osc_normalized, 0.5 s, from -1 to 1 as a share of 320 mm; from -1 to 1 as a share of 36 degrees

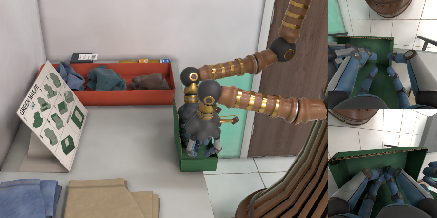R 539 -1 22, -2 47 -88, 69 64 33, 0, tips 0 -5 178, 11 2 181, 3 12 181, -7 5 179. L 535 102 98, 0 -24 -97, -72 68 -17, 48, tips 0 34 179, 34 0 179, 0 -34 179, -34 0 179. Base. Camera 780 1220 976, -8 -84 -53, -100 8 2

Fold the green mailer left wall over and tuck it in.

[0.000, 0.000, 0.000, 0.000, 0.000, 0.000, 1.00, 0.000, 0.000, 0.000, 0.000, 0.000, 0.000, 0.000, 0.000, 0.000, 0.000, 0.000, 0.000, 0.001, -0.073, -0.044, -0.391, -0.004, -0.006, 0.66, 0.000, -0.028, 0.000, -0.024, -0.001, 0.002, 0.000, 0.025, 0.000, 0.025, 0.000, 0.000, 0.000, 0.000, 0.000]
